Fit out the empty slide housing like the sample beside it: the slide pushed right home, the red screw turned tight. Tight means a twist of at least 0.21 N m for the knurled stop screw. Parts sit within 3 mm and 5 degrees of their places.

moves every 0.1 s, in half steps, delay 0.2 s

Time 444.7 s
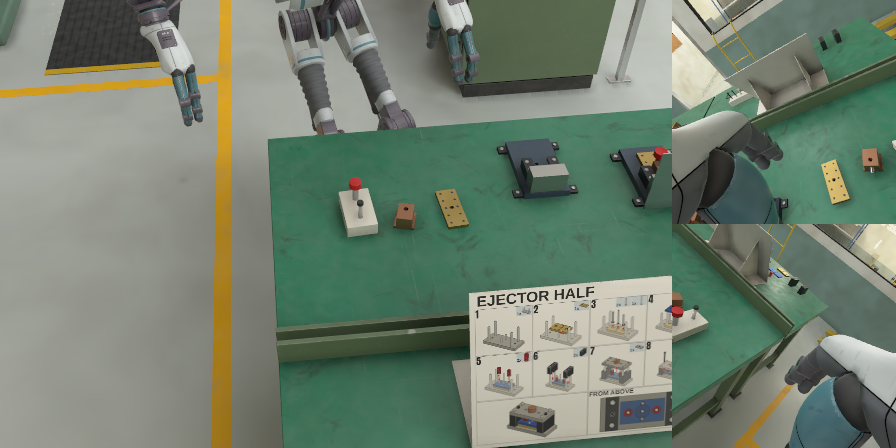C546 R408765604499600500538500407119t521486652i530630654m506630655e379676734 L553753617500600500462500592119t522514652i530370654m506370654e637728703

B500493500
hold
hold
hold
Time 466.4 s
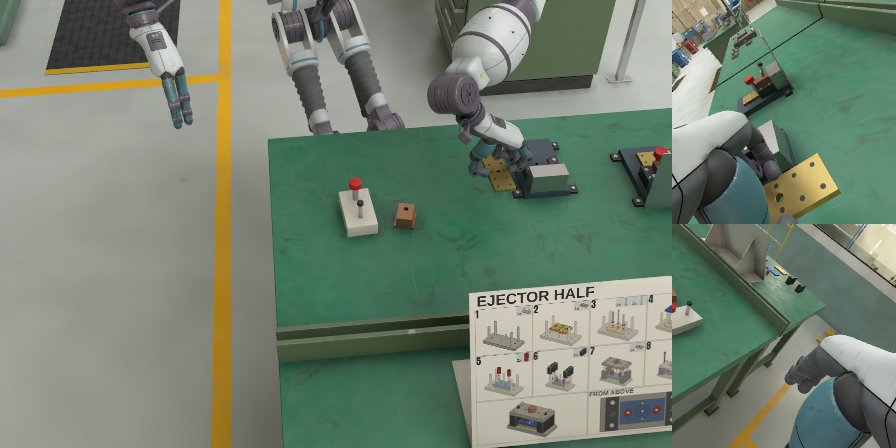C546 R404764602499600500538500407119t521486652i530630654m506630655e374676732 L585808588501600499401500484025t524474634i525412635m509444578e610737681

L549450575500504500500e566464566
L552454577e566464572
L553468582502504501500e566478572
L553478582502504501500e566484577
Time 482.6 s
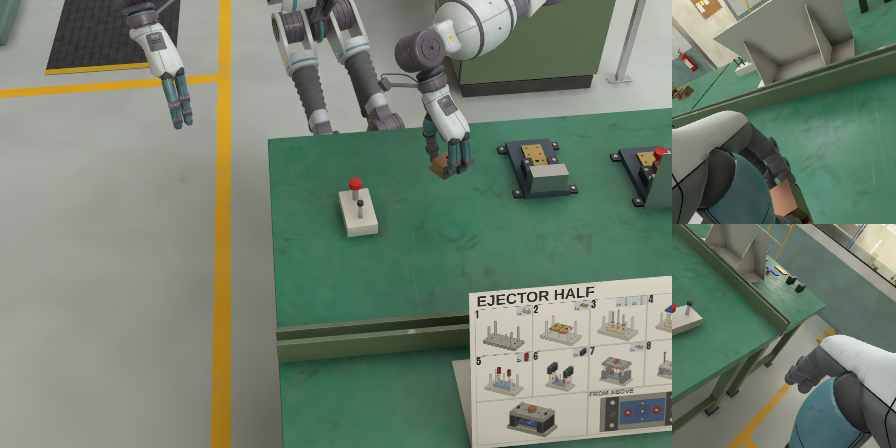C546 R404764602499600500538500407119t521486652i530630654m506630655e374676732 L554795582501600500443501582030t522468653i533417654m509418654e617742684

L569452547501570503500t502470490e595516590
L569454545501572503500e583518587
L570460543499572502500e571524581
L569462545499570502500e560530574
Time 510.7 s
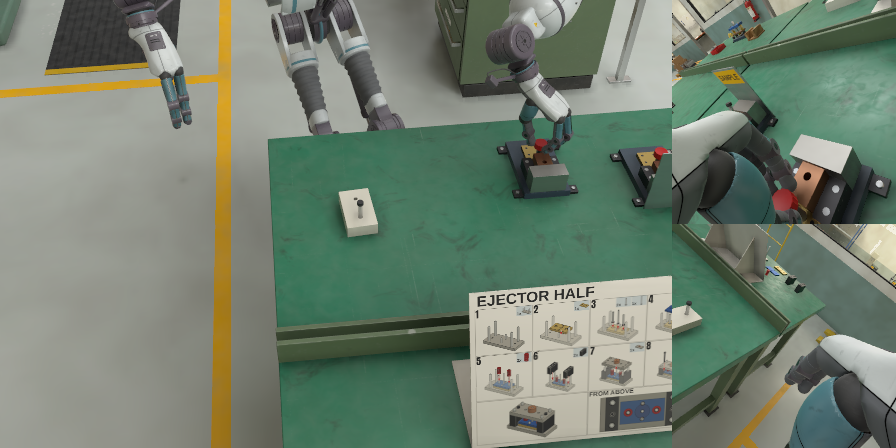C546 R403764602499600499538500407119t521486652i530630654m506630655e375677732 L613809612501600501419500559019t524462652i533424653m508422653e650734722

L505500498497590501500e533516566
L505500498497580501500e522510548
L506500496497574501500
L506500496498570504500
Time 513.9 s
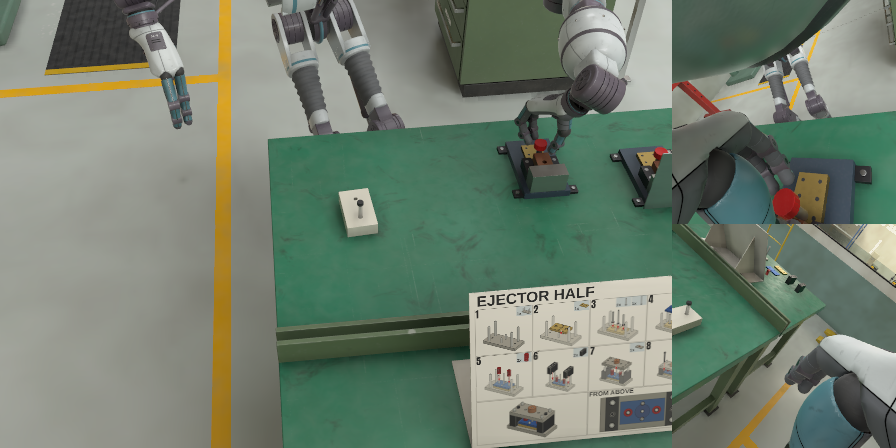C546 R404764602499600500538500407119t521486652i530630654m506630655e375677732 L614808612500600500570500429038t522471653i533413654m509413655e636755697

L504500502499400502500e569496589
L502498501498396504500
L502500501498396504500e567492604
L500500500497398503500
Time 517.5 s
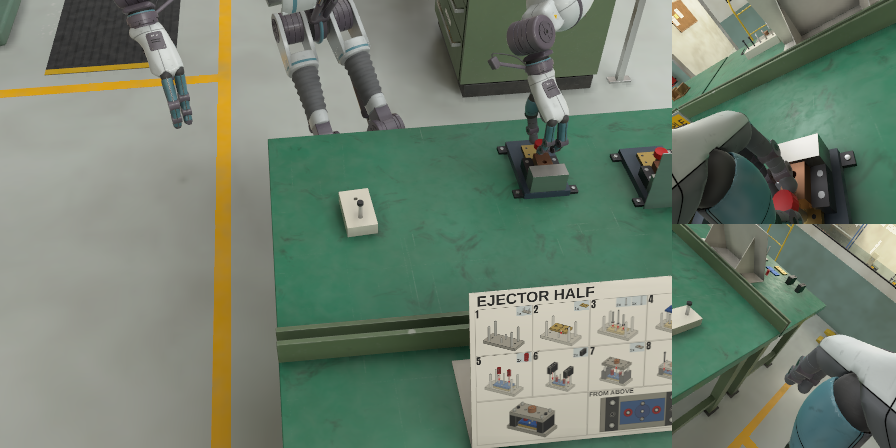C546 R403764602499600500538500407119t521486652i530630654m506630655e375677732 L613809612501600501461499592019t524463653i533425654m508424654e658740734

L505498498498572504500e515528525
L505498498497568501500
L505498498497566501500t498470489
Re499500502 L503498497499568502500e504562486
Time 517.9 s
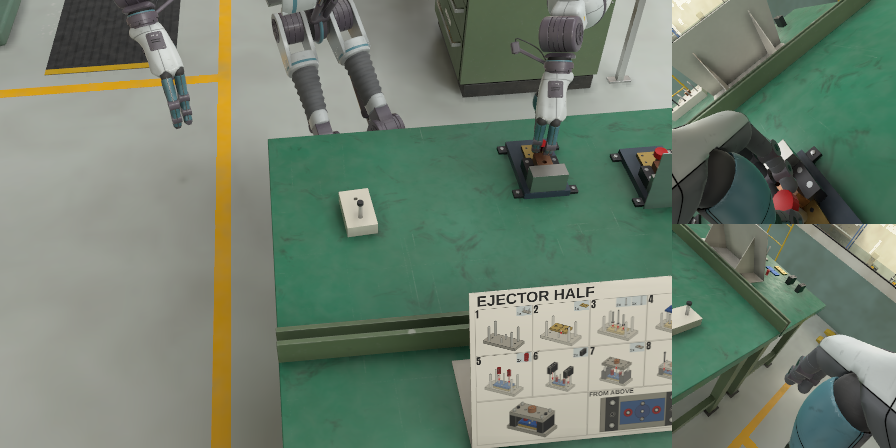C546 R404764602499600500538500407119t521486652i530630654m506630655e375677732 L613809612501600501515499599018t524463653i534425654m508424654e662744742

L506498496501572503500
L506498496501574503500
L504498495500578500500
L504498495500584500500
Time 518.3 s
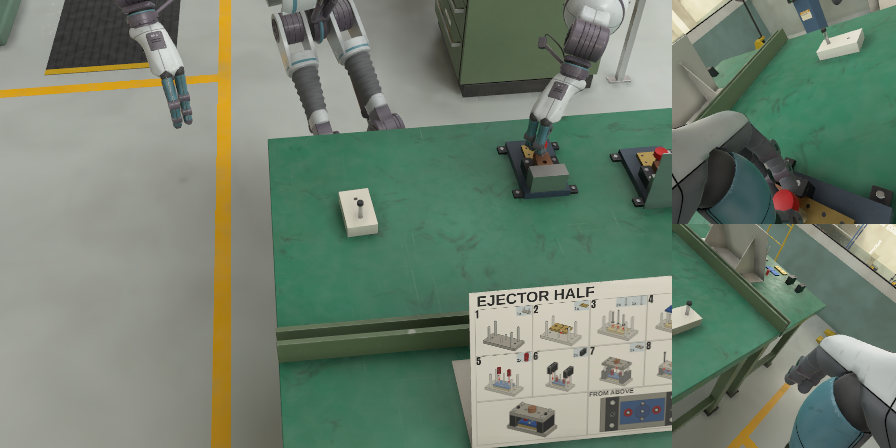C546 R404764602499600499538500407119t521486652i530630654m506630655e375677732 L613809612500600500562500579019t524463653i534425654m508424654e663755739

L504498495500592500500t497471489e462526416
L504498495502598501500
L504498495503602499500e439504399
L503498495501604498500e430484393
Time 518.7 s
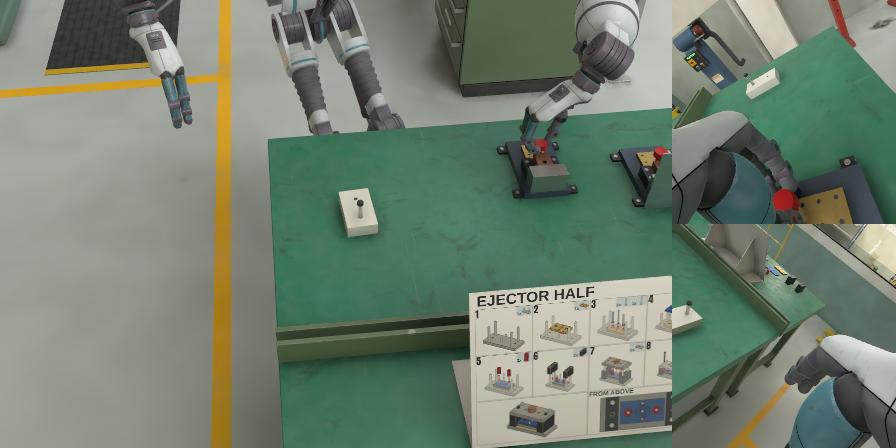C546 R404764602499600499538500407119t521486652i530630654m506630655e375677732 L614809612500600499596500527018t524463653i534425654m508423655e658762727

L503498495501604498500t496472490m500516493e425478399
L502498496502604496500e425478410
L500498496502590496500t498486496i499507498m500509497e434468428
L500498496503564497500t501500500i500499500m499501500e450462451
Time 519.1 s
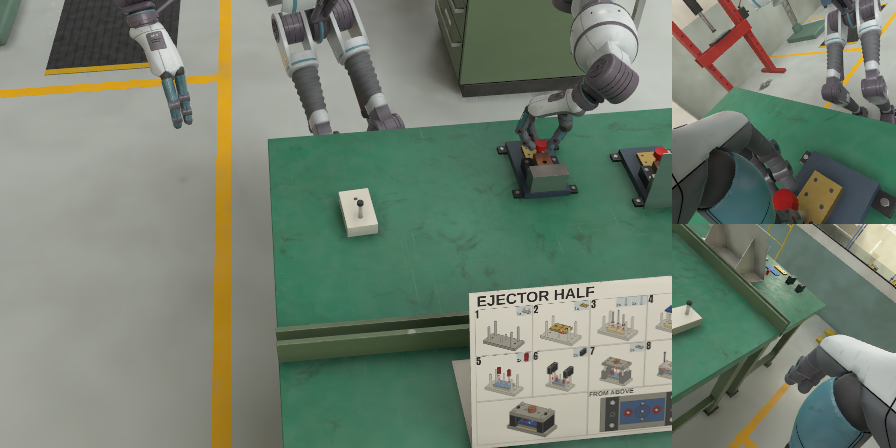C546 R404764602499600499538500407119t521486652i530630654m506630655e375677732 L614809612499600499589501454019t523462652i534424654m509423655e646762707

L500498496502536496500t501500500m499500500
L499498497502516496500t500501500e484484486
L501498498501504498500i499500500m500500499
Lt500501500m500499500
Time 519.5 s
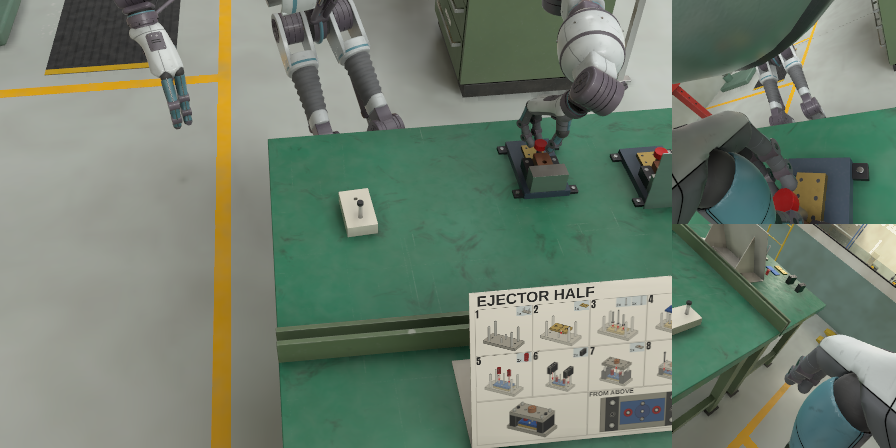C546 R403764602499600500538500407119t521486652i530630654m506630655e375677732 L614809612499600500563500422022t524464653i534422654m508421655e636756697

Lt500505500i500496500m500495500
Lt499507500i500491500m501491499
Lt498506500i500490500m501491499
Li500495500m501496499
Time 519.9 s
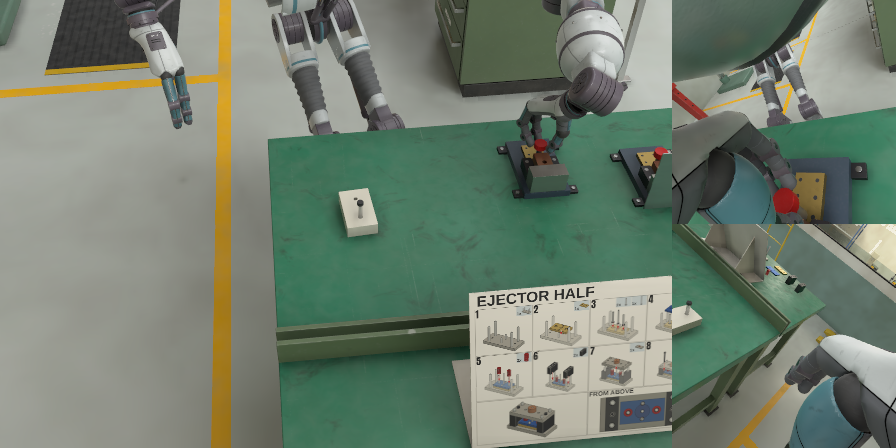C546 R404764602499600500538500407119t521486652i530630654m506630655e375677732 L614809612500600500562500422028t524467653i534419654m508418655e635755696

L500500500500492500500
L500498500500478500500i500501500m500501500
L500498500500452500500e529500533
L502498501500422500500
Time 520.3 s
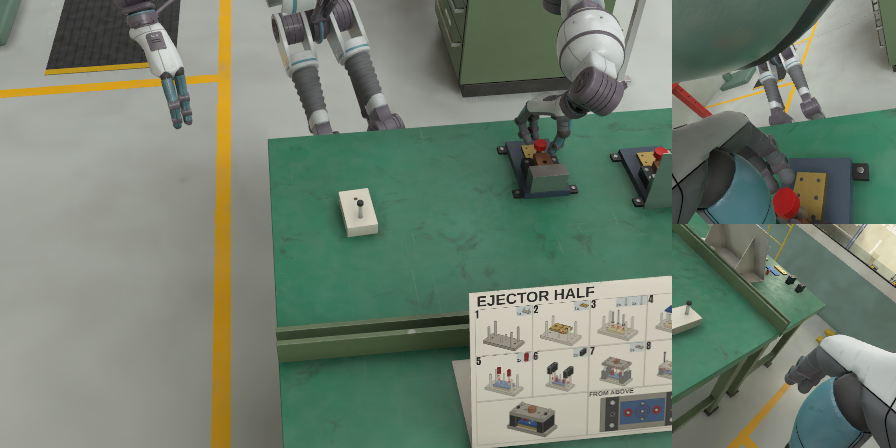C546 R403764602499600500538500407119t521486652i530630654m506630655e375677732 L614809612500600500566500425039t522471653i534412654m509412654e635755696

L502498501499404502500m500501500e566502577
L501500503498398504500
L502498501497396503500e572494602
L500498500497396501500
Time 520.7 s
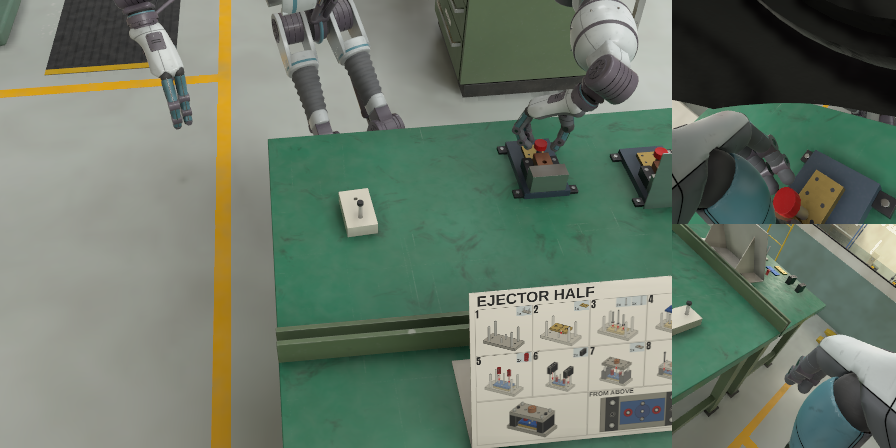C546 R404764602499600500538500407119t521486652i530630654m506630655e375677732 L614809612501600501596499473039t522472653i534412654m509413654e644755706

L499498502497400503500e555478600
L499498502497406503500
L499498502497412503500
L498498499497420503500e520460562
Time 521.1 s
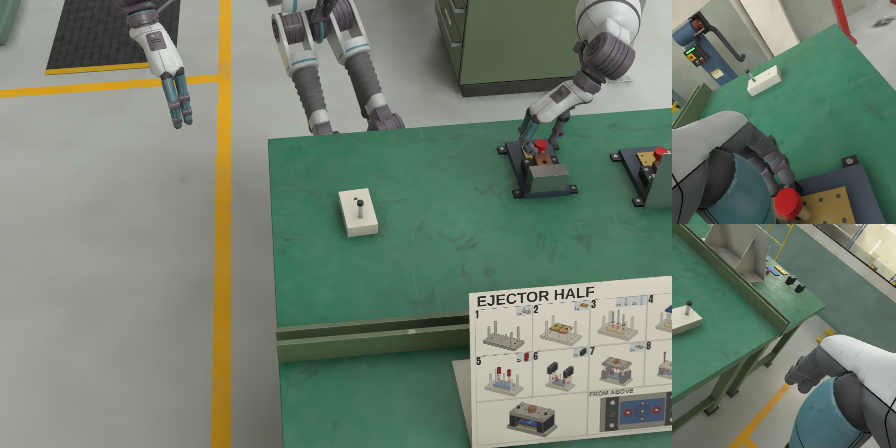C546 R404764602499600500538500407119t521486652i530630654m506630655e375677732 L614809612501600501589498545039t522472653i534412654m509413654e657753726

L500500500497428503500
L500498500497432501500
L499502502498434499500e497448525
L497500501498436499500
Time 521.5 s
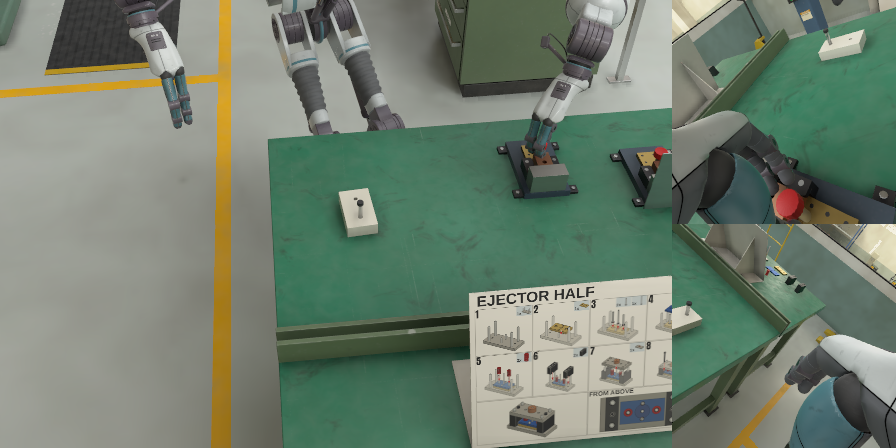C546 R404764602499600500538500407119t521486652i530630654m506630655e375677732 L614809612500600501551499586039t522472653i534413654m509413654e662744739

L497500501498438499500e496478505
L498500499498436499500e503516497
L500500500499432497500e506540487
L503500499499428497500e497532472
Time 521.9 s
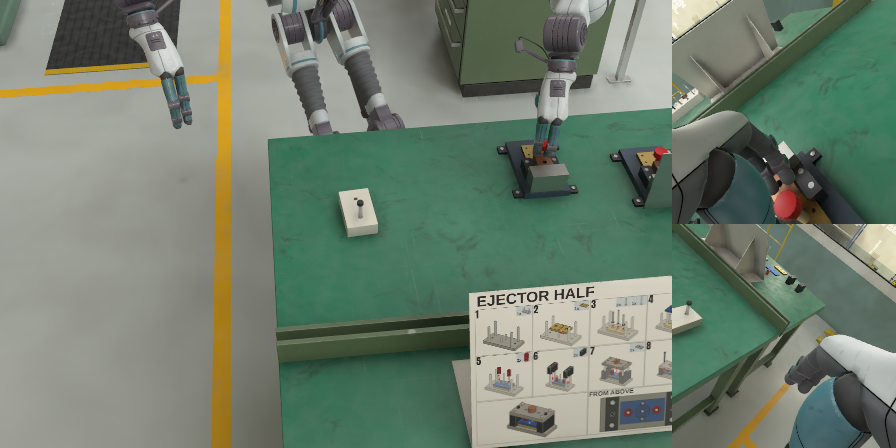C546 R403764602499600500538500407119t521486652i530630654m506630655e375677732 L614809612499600501506499600039t522472653i534413654m509413654e661736742

L501502498501420498500
L498498499501410498500
L496498498501404498500e458476423
L498498499502400496500e449472415
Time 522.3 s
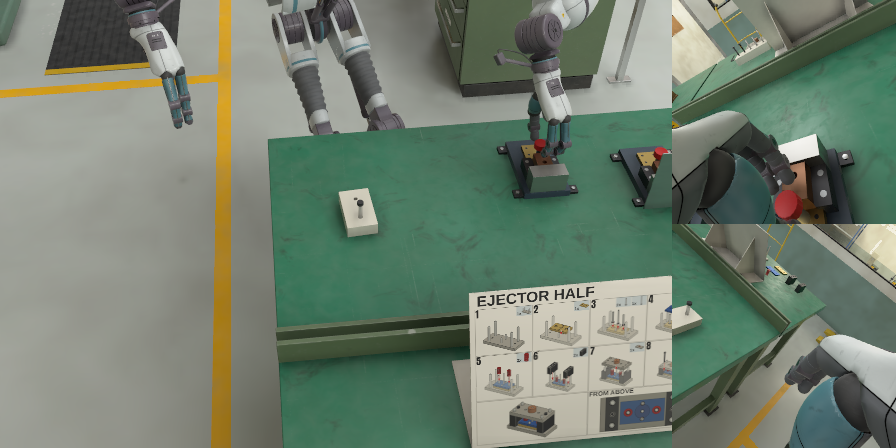C546 R404764602499600500538500407119t521486652i530630654m506630655e375677732 L614809612499600500452499588039t522472653i534413654m509413654e660742737

L501500498502398496500e440476406
L499500497502398496500
L498502499502418496500t499497500i500504500m500504500e447494425
L497504501503444497500t499493500i500508500m500507500
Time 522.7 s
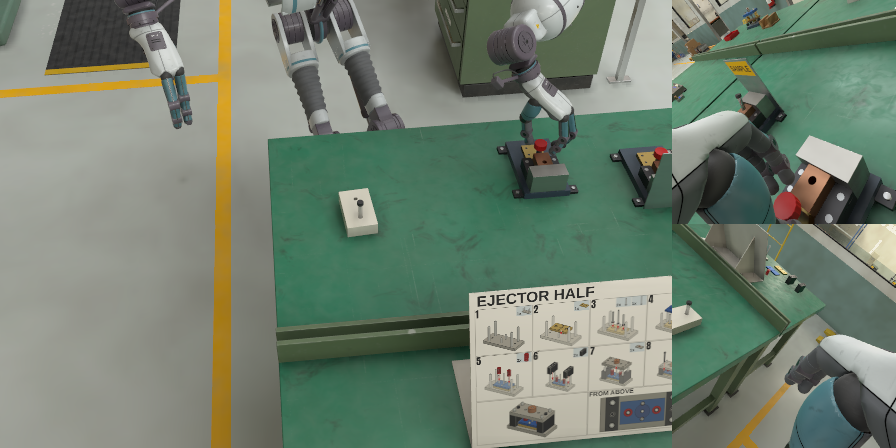C546 R404764602499600500538500407119t521486652i530630654m506630655e375677732 L614808612498600499406499533039t522472653i534413654m509413654e651737721

L500502500503470497500t499490500i500510500m500510500
Lt500490500m500506500
L502502501501512498500t500503500i500505500m500505500
L502502501501530498500t501498499i500501499m500502499
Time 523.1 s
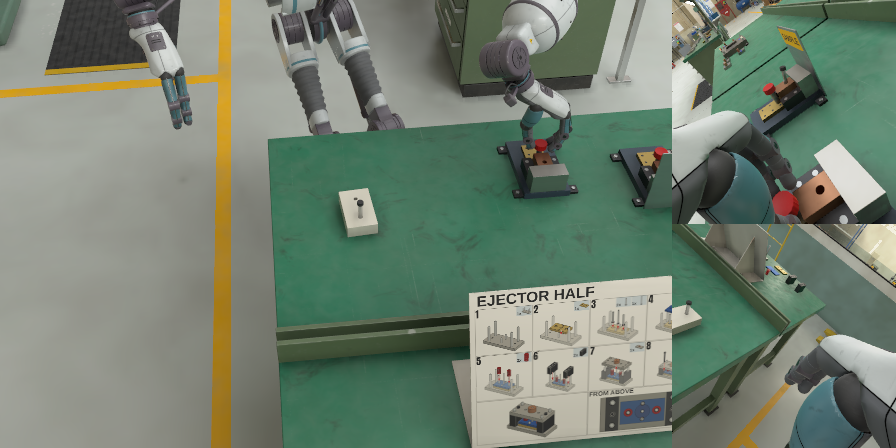C546 R404764602499600500538500407119t521486652i530630654m506630655e375677732 L614809611500600500400500498025t521466653i534421655m509421654e643737709

L502502501500558500500t501485496i499506498m500507497e535496549
L500502500500586500500t502472491i498510496m499511495
L501500503500600500500t502469490i498512496m499512495e558508589
L504500502499604502500t502469489m499513494
